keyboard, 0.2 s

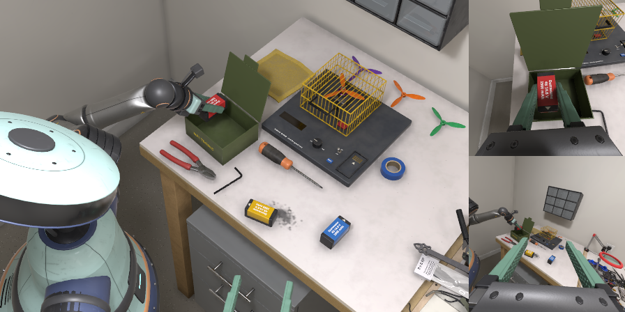R 45 1068 539, 22 11 97, 97 -15 -20, 80. L -60 1328 1193, 51 71 48, 69 -2 -72, 35. Camera 1445, 0 79 61, 100 0 0

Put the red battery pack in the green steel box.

L> a2 f1 w3 x8
